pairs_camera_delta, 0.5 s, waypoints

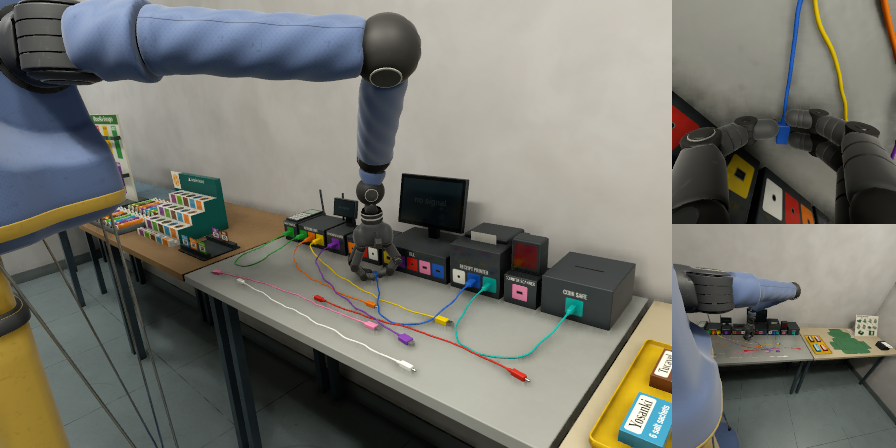R 115 154 1335, 9 92 39, -99 10 -2, 8, tips 0 -18 158, 15 10 159, -15 16 159. Base. Camera 570, -9 -95 -31

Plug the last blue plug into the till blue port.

position x=+2 y=-19 z=-12 rotation rx=-0.1 ry=+0.9 rz=-0.1 grip=-8 thumb thumb_x=+0 thumb_y=+19 thumb_z=-12 index index_x=+0 index_y=-15 index_z=-9 middle middle_x=+0 middle_y=-17 middle_z=-9
